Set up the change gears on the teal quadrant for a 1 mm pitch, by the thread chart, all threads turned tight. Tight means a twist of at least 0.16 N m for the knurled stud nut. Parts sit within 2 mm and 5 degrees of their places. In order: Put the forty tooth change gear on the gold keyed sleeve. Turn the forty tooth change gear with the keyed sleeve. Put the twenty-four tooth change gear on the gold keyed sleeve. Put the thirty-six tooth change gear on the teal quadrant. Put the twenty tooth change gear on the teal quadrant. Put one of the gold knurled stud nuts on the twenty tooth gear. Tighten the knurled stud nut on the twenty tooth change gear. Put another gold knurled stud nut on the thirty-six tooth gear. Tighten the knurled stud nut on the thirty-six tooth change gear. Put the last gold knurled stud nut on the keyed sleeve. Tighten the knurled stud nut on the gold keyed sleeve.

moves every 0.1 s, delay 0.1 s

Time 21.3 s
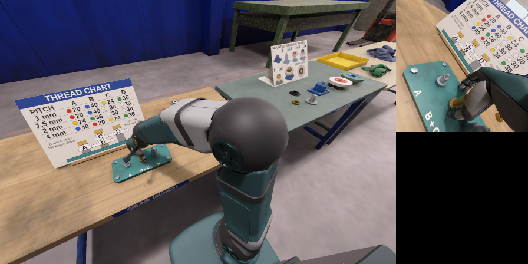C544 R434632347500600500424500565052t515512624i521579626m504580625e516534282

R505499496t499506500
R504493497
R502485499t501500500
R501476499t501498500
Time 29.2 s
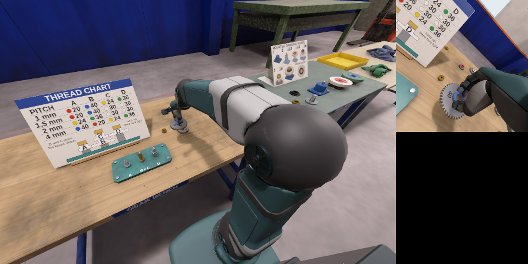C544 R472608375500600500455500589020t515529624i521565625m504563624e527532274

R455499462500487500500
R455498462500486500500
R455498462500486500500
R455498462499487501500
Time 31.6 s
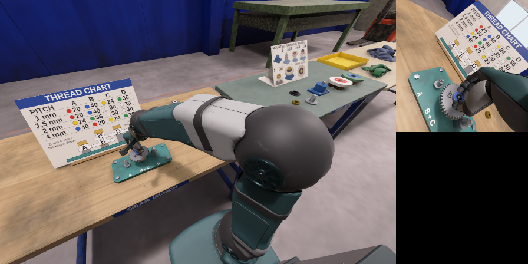C544 R437620344500600500424500564020t515529624i521565625m504563624e523532275

R500505500
R500511500
R499515500
R500516500
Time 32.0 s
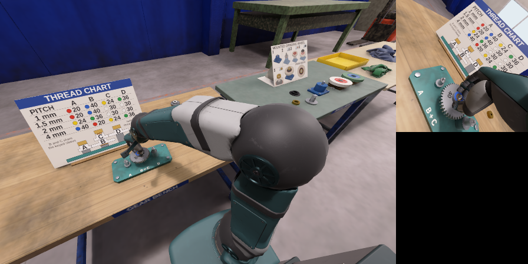C544 R437624344500600500424500564020t514529624i521565625m504563624e522533277

R500513500
R500508500
R500503500
hold
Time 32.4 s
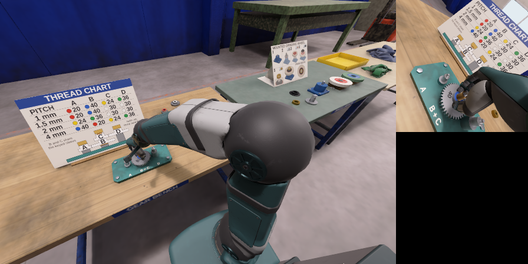C544 R437628344500600500424500564020t514529624i521565625m504563624e520533278

hold
Rt502512497i500492498m500498499
R500499500t500501500i500500501m500499500
R500498500500500500500t500498500i500502500m500502500
Rt500496500i500504500m500504500
Rt501490499i500510499m500511500
Rt501487500i500513500m500513501
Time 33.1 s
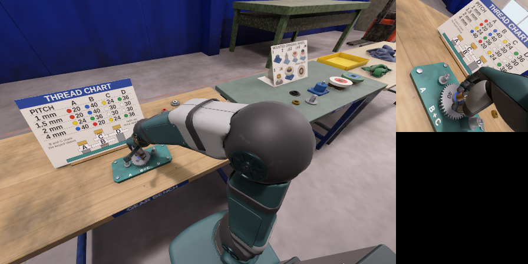C544 R437628344500600500424500565027t514525624i521568625m504567624e520533278

Rt501491500i500509500
Rm500505501
hold
R502499503501501502500
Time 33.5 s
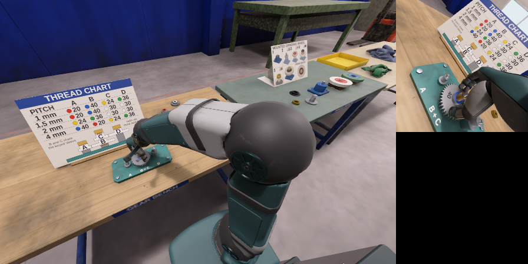C544 R437628344500600500424500565049t515515624i521579625m504578625e520533278

R503498507503502504500
R505497510505503506500
R505496513506503506500
R503497516505503505500
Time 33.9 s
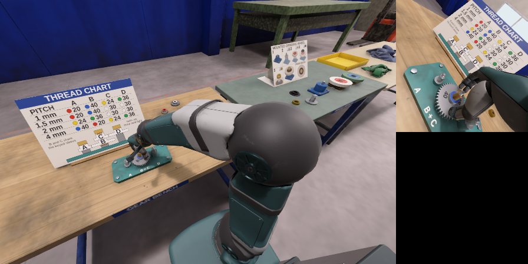C544 R438627347494600505426492567050t515514624i521579625m504579625e522533277

R499499518504503504500
R496500516
R494500512
R495504507
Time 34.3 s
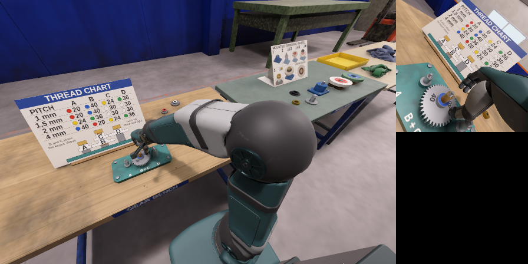C544 R437626354489599510429485569050t515514624i521579625m504579625e520533280

R496506504
R498504501
R500504499t500500501
R504503496
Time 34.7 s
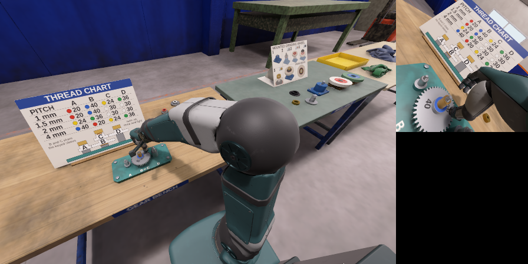C544 R435627356489599510429485569048t515515624i521579625m504579625e518533281

R507503493t501498501
R507504491
R505504490500499500500t501496500
R503504489
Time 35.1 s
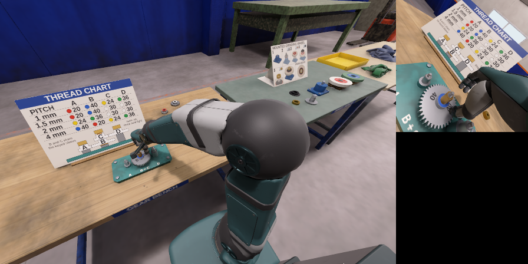C544 R437627353489599510429485568047t514517624i521579625m504579625e521533278

R502504488500498500500t501496501
R500504488500498500500t501496501
R498504488500497500500
R496504488500497500500
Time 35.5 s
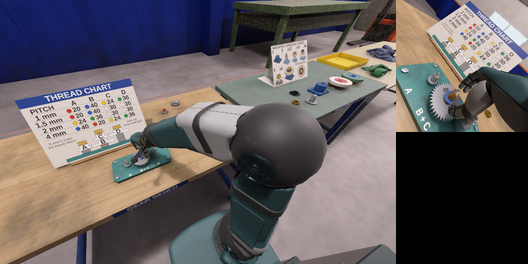C544 R438627348489599510427486566048t516516625i521579625m504579625e523532276

R495504488500497501500t500495500
R493504489500497501500t499494500
R492504491500497500500
R491504492500497500500t499493500
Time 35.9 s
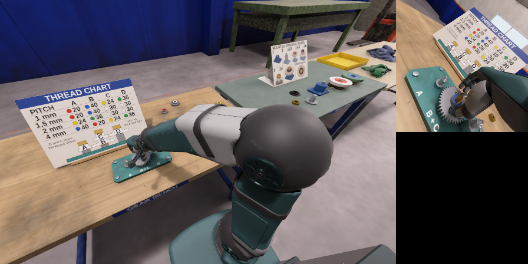C544 R435627344488599509424485563047t515516624i521579625m504579625e523532276

R490504493500497500500
R489504495500497500500t501493500
R489504497
R489504499500498501500t502495501
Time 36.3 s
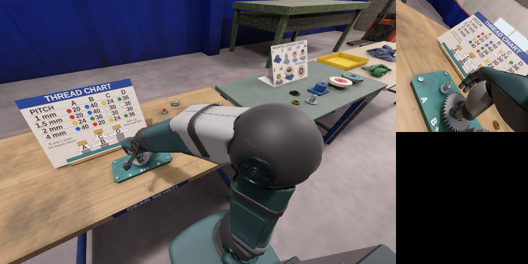C544 R430627342489599509421486560050t513513624i521579625m504579625e520533277

R489504501t503496501
R489504504
R491504505
R495504503t503499500
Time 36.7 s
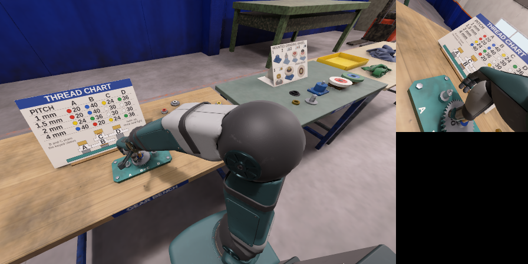C544 R426627343488599509421486559053t514511625i521579625m504579625e517533280

R499503500t503500500
R500497499500500500500t503501500
R499489500499500498500
R500476501498500497500t501502500
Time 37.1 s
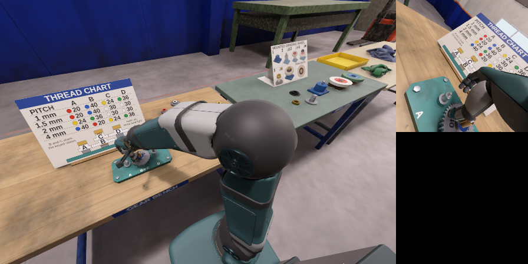C544 R425626343489599508421487559053t516511625i521579625m504579625e517533279

R503468502497501496500t499505500i500495500m500496500
R510466507497503496500t498505500
R517468512497504496500t498505500
R521474513497505496500t499501500i500499500m501500500
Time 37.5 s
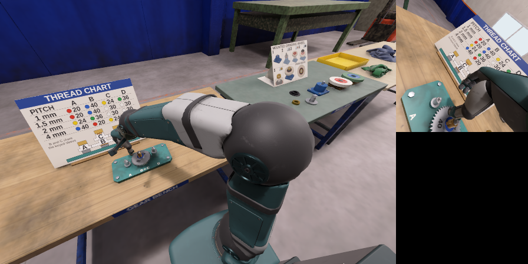C544 R428613345495600504422494562044t516516625i521575625m504575625e522533277

R521480513497505496500t500506499i500496500m501498500
R516487510498504497500t500502500i500500501m500499500
R510492508499503499500t500505500i500497500m500498500
Rt500499500i500502500m500501500
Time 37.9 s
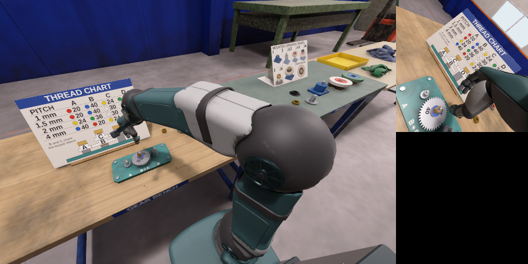C544 R436605349499600500426499567039t515520624i521573626m504574625e524532275

R502499502t500499500m500501500
Ri500502500
hold
hold
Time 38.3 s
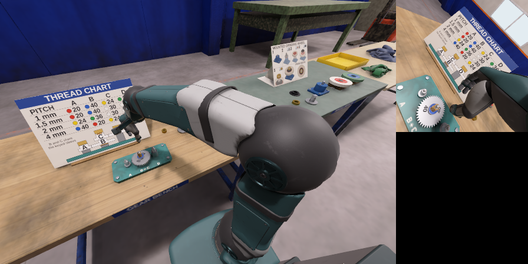C544 R436604350500600500426500568040t515519624i521574625m504575625e524532275

R501507496502499502500t500495500i500505500m500505500
R502515491504499504500
R503525487506498506500
R503535486506498507500
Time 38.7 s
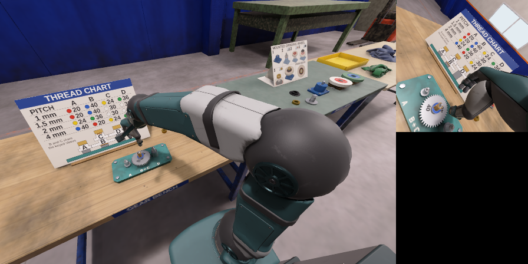C544 R437609348495600504426494566048t515515624i521578625m504579625e526532274

R501539490504499505500
R500537496502499503500
R499529499
R499518500
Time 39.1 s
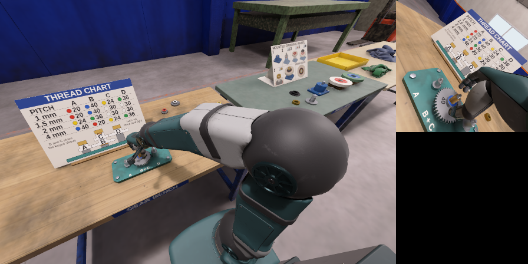C544 R437626345489599510425485564050t515515624i521579625m504580625e524532275

R500509500500500500500
hold
R502503502
R503503503500501500500
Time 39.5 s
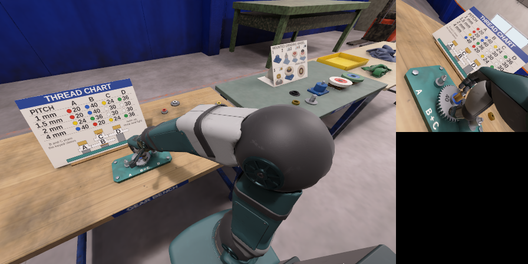C544 R437627345489599510425485565049t515515624i521579625m504580625e523532276

R502503503t500499500
R501502502
R500495501500500499500
R500484501499500498500t500498501
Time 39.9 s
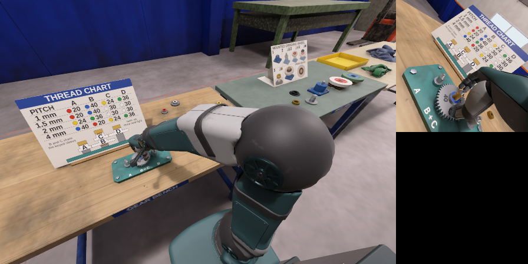C544 R438626346490599509425487565049t515515624i521579625m504580625e524532275

R500470502497500497500t500499500
R500462504496501496500t500505500i500495500m500495500
R499462508496501495500
R498465512496502495500t500501500i500499500m500499500
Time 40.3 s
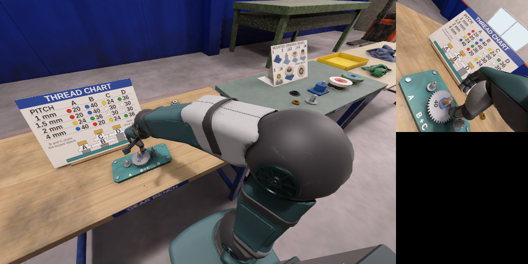C544 R438612347496600504425494566043t515517624i521575626m504576625e526532273

R498475511496502496500t500507499i500496499m500498499
R499485508t500499500i500499500m499500500
R500493504499500499500t500505500i500496500m500498500
R500497502t500499500i500501500
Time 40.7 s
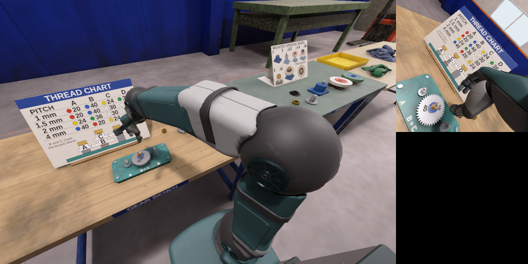C544 R437604350500600500427500568039t515520624i521573625m504575625e524532275

R500500501i500501500m500499500
R500500500500500500500
hold
R500500500
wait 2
R506501507500502500500
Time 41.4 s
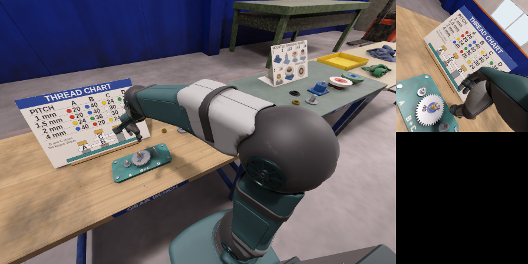C544 R437604351500600500427500568040t515519624i521574625m504574625e524532275

R514501515500505500500
R522502524500508500500
R529502532500510500500
R534503537500511500500
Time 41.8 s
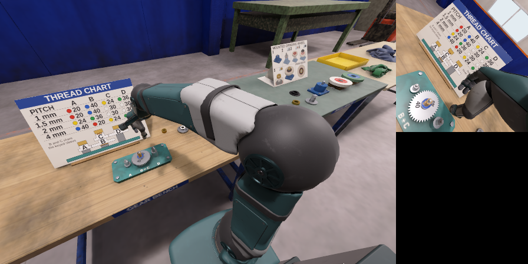C544 R444605358500600500433500574040t515519624i521574625m504574625e524532276

R537503540500512500500
R539503542500512500500
R539503543501512500500
R539503543501512500500
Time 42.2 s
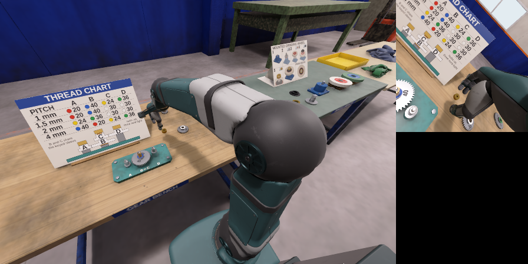C544 R459606375500600499448500585040t515519624i521574625m504574625e523533280

R540503542501511500500
R540503542500511499500
R540502542500511500500
R540503542501510500500
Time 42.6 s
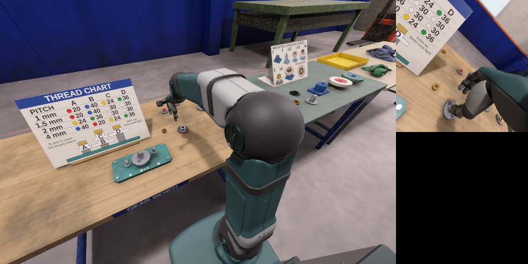C544 R475607392500600499463501593040t515519624i521574625m504574625e522534289

R540503542501510500500
R540503542501509500500
R540503542501509499500
R540503542501509500500
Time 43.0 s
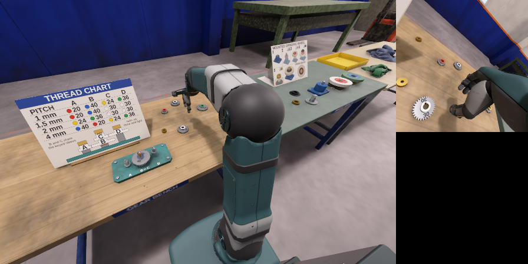C544 R491609410500600499477500597040t515519624i521574625m504574625e522538301

R540503542501508500500
R540503541501508499500
R539503541500507500500
R539503541501507500500
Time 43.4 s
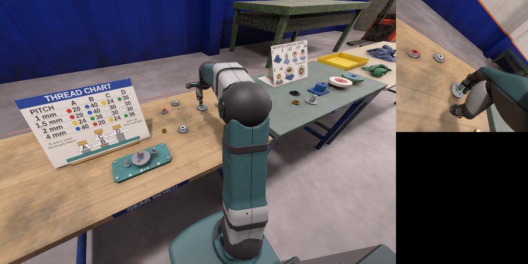C544 R507610428500600499489501599040t515519624i521574625m504574625e524544315

R539504541501507500500
R539504540501506500500
R538507540501506500500
R535516537501505500500
